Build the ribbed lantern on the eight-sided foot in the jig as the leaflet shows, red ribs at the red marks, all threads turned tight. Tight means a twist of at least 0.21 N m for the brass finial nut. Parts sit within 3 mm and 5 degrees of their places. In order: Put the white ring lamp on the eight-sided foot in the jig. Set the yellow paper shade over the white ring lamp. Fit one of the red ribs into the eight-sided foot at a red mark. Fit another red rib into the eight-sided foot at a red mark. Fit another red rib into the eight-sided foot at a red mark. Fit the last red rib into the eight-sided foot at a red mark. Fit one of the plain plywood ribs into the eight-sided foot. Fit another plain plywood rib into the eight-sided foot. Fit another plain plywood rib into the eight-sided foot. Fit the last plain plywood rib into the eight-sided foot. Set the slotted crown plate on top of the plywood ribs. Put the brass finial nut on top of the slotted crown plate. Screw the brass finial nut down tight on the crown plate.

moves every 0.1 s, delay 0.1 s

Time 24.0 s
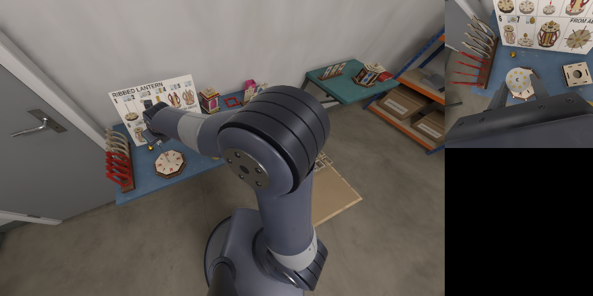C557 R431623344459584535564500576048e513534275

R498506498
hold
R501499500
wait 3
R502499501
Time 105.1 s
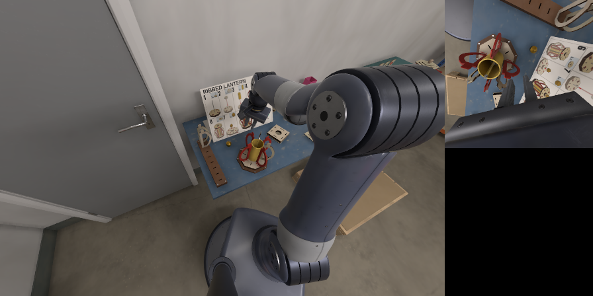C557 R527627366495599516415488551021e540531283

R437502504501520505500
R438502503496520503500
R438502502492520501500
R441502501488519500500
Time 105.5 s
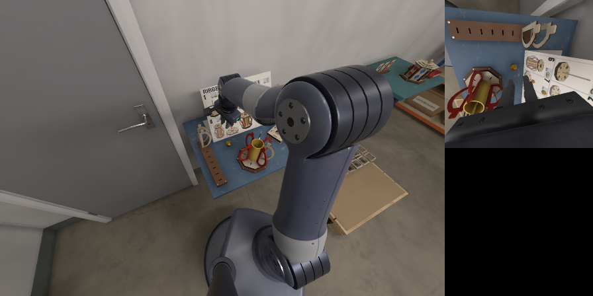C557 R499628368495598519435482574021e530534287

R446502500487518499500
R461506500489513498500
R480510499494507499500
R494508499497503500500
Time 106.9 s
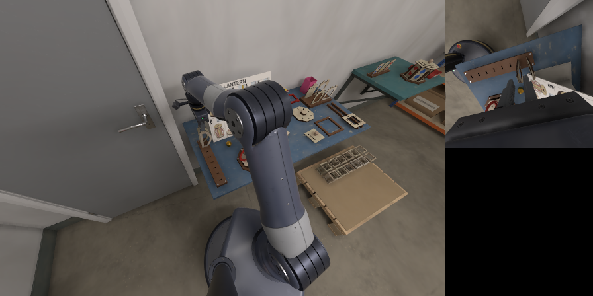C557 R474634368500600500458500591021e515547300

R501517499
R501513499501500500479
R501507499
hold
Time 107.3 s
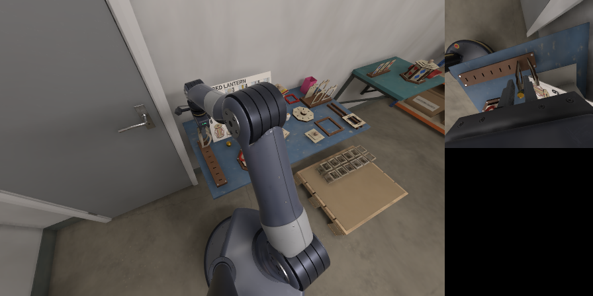C557 R475642368500600500458500591017e514549301

hold
R500498499
R500489499
R501477499
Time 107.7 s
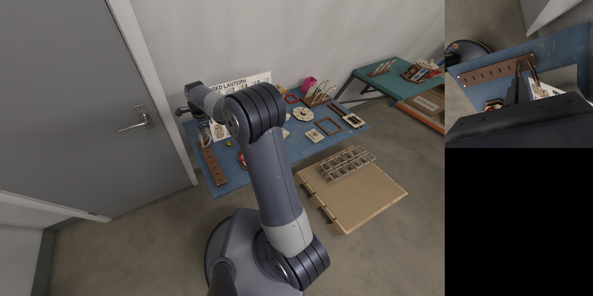C557 R475643368500600500458500591004e514549302

R503460498501502501500
R507451495502507502500
R518459486505522504500
R530476477508537506500
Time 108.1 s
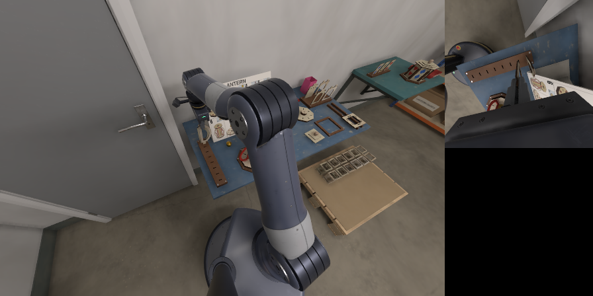C557 R476628367499600502462498593004e517544296

R538486471509546508500
R541491469507549510500
R542493467504550511500
R542494467500550511500
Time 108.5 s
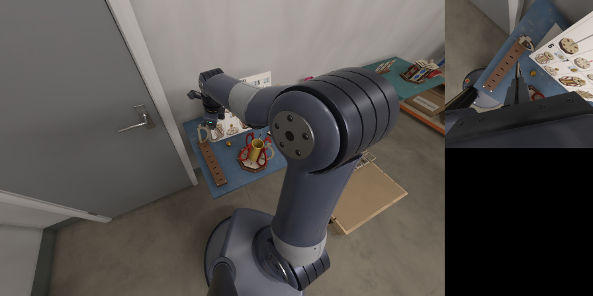C557 R490621357492598517525486596004e530530277

R543494465496551510500
R543494465493551509500
R544494465491550506500
R543495465489549504500
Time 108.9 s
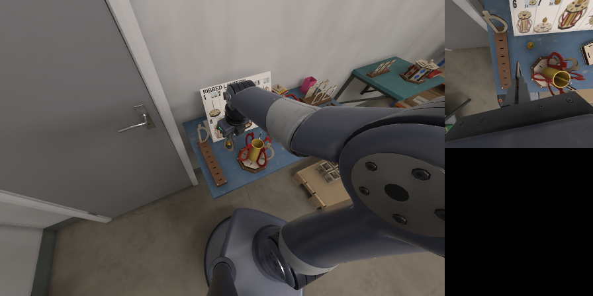C557 R509618342491598519586498551004e541524260

R543495467487549501500
R542496474486546499500
R538502502489533498500
R532512529493518498500
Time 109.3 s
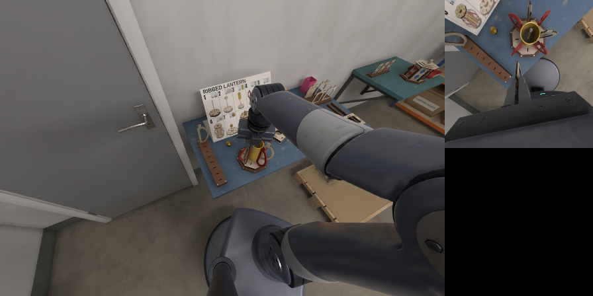C557 R527616329497600506598504482004e545523250

R521531531496508498500
R510545518
R503540506
R501527501
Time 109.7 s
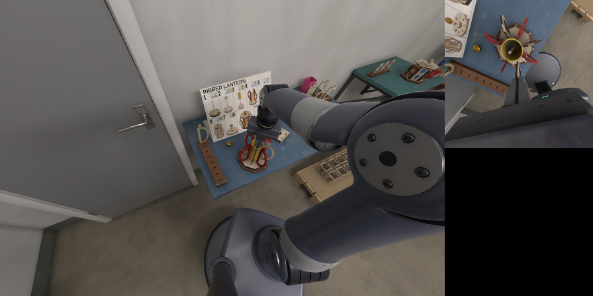C557 R536626338500600500594500465004e544526267

R500513500
hold
hold
R501499499
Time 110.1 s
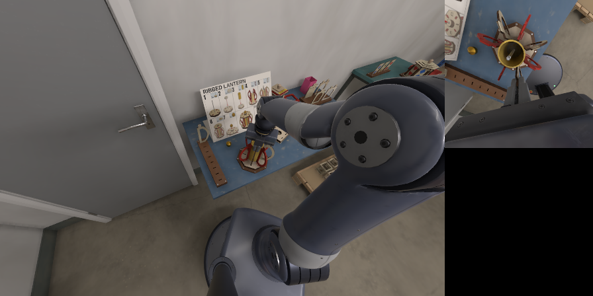C557 R536636339500600500594500466004e543527272

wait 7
R501501500
R501502502
R501503504
R501503503
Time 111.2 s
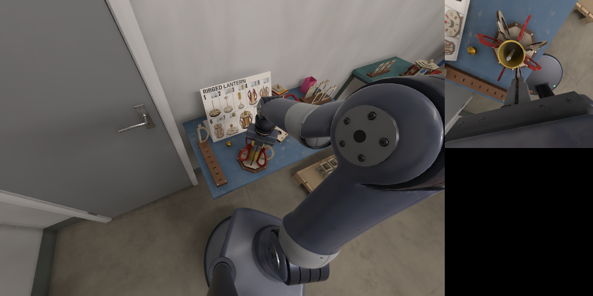C557 R536636340500600500594500466004e543527272

R501504501
R501505500
R501505499
R501505499
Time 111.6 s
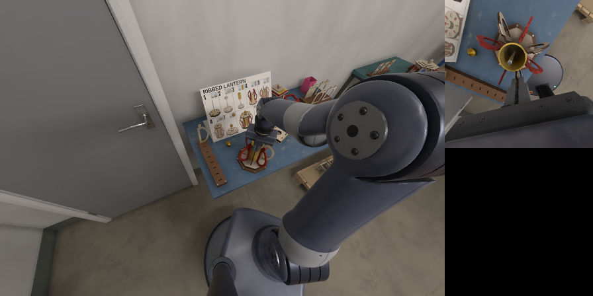C557 R536638341500600500594500466004e543528274

R500505499
R500506499
R501505499
R501505500
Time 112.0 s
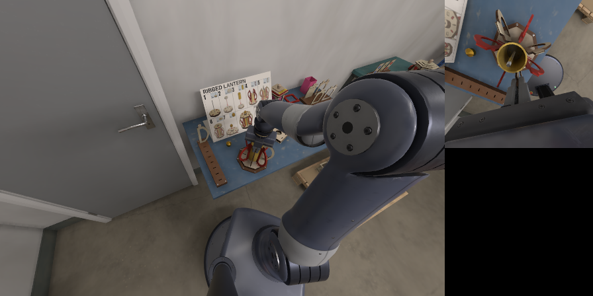C557 R536641341500600500594500466004e543528276

R501505500
R500504499
R500502499
hold
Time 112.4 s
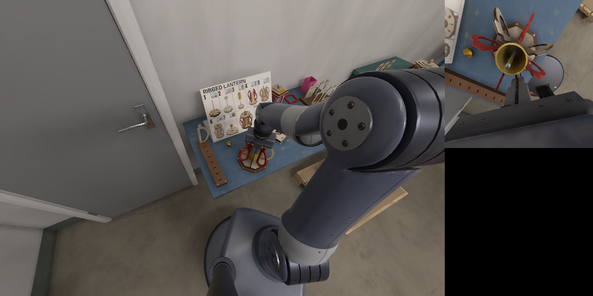C557 R537643341500600500594500466004e543529277

hold
R501500499
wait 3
R500500500500500500512
hold
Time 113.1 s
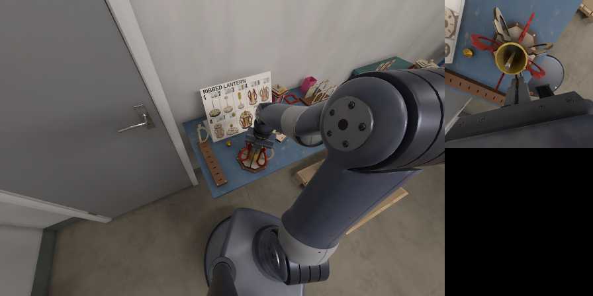C557 R537643341500600500594500466004e543529277

hold
R501499499
R501496499
R501487499
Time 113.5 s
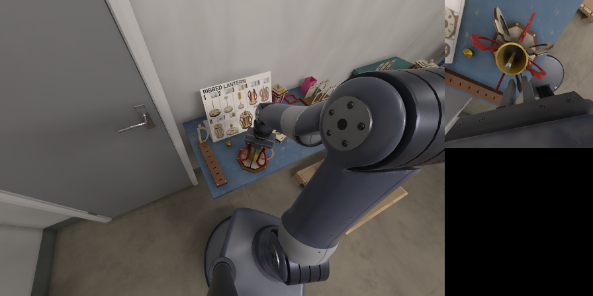C557 R536643341500600500594500466016e543529277

R500474500500499500500
R497458502501496501500
R489453507504489501505
R473469516509473502500
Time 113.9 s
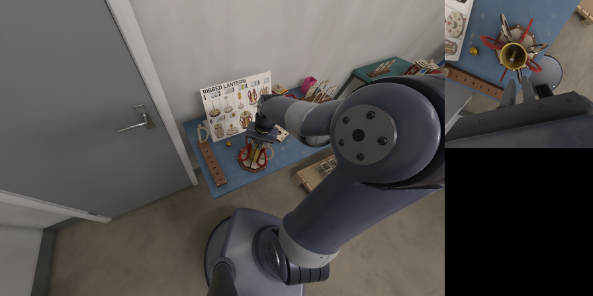C557 R536632341499600501595501468016e543527271

R459490524512459501500
R453501529513452499500
R450504530512450496500
R449504530510449494500
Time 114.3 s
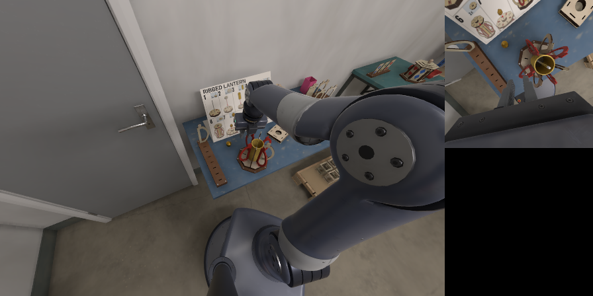C557 R520624350495599515598502522021e541526269

R448505529507448492500
R449505528504448490500
R450505527500448489500
R451505526497449490500
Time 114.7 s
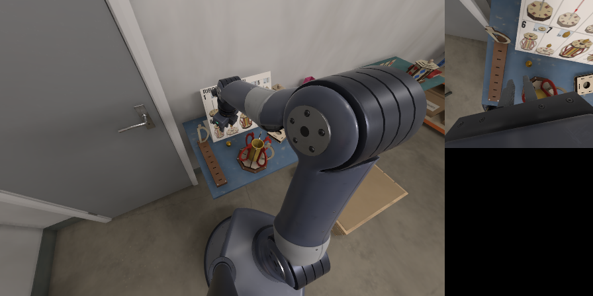C557 R498626363493598520554487583021e531532282

R453505524494451491500
R457504521492454492500
R464505518491460494500
R478508511494474497500
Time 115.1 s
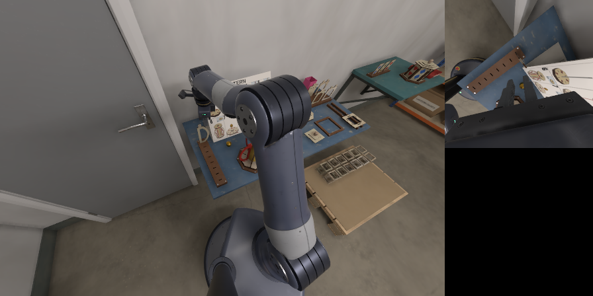C557 R477629373497600507482493598021e518545298

R489510505497487499500
R497505501499496500500
R499501500500499500500
hold
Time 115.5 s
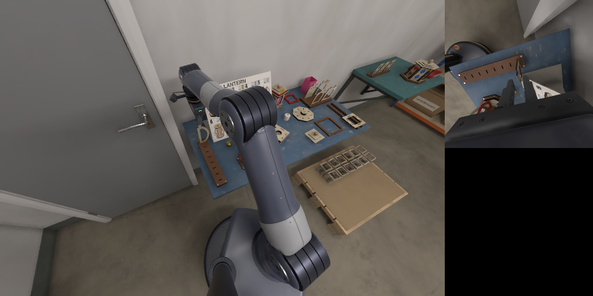C557 R471632377500600500458500591021e512554305

hold
hold
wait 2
R501505498
R502512497
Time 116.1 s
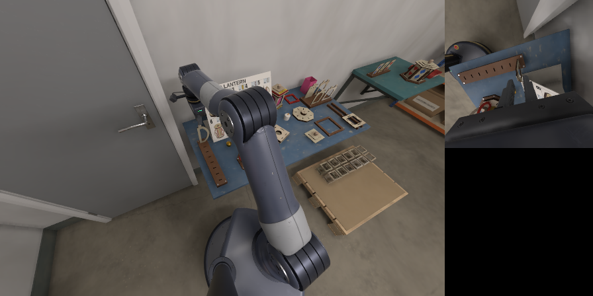C557 R471632377500600500458500591021e512554306

R502518498
R501519499
R501517499
R501513499501500500479
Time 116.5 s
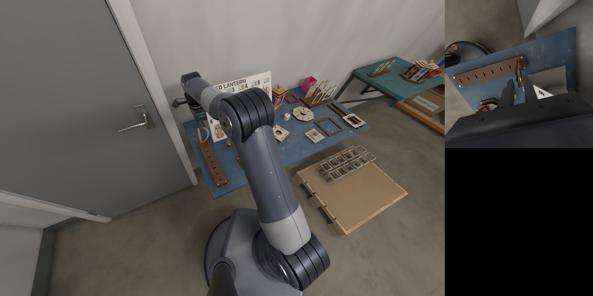C557 R471640376500600500458500591021e511555307

R501507499
R500501499500500500500
hold
R501497499
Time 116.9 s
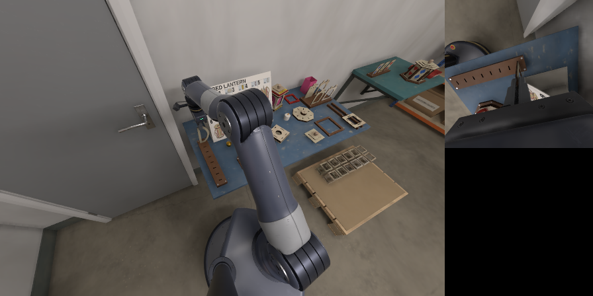C557 R471643376500600500458500591004e511556307

R501489499
R501476499500501500500
R503459498501505501500
R506450497502512501500
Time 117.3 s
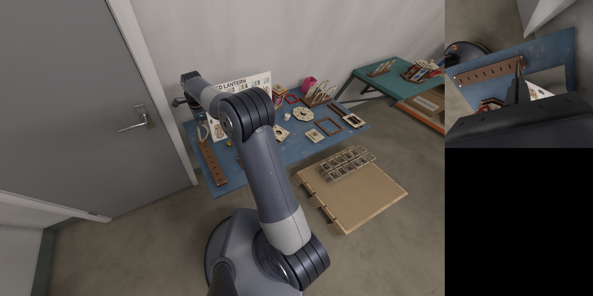C557 R471636376500600500459500591004e512555306

R514463495505528503500
R522482493506543505500
R526494492506550507500
R526499492505552508500
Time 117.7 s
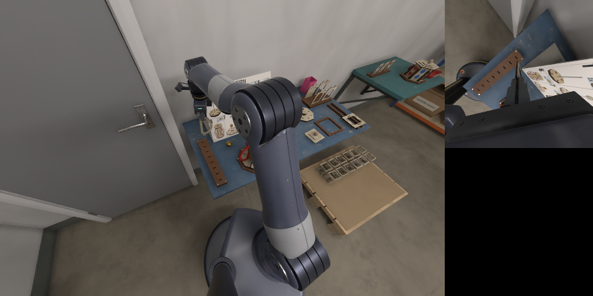C557 R476624375497600507496493600004e518545298

R526501492504552508500
R527500491502552509500
R527500491501552510500
R527500491499552511500
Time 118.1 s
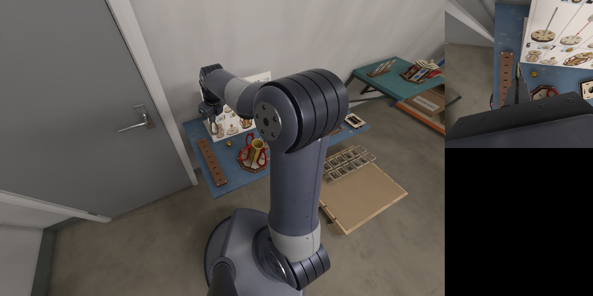C557 R489624371493598518575493566004e525537290

R527501490498553511500
R528500490496553510500
R527500489495552509500
R527501489495552509500
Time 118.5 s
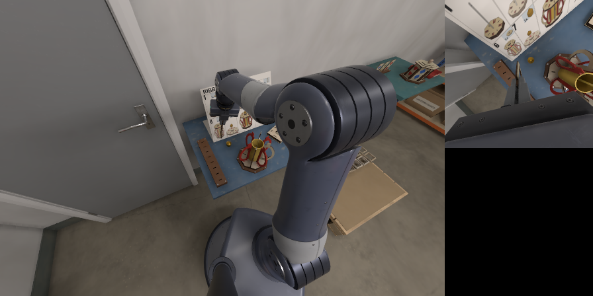C557 R501624367492598520599509493004e532533284

R528501489494552509500
R528500489493552508500
R528500489492551506500
R527501488491551504500
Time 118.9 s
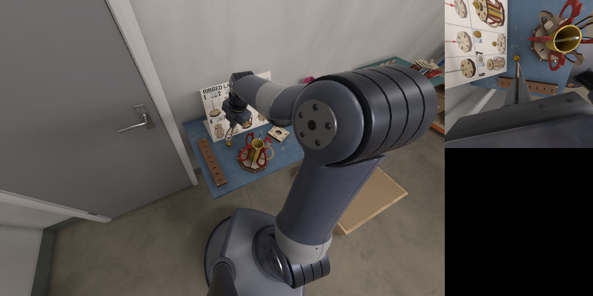C557 R512625363494599516564516425004e536531281

R527501489491552503500
R527502489491551501500
R524510489492545499500
R520519491493537498500
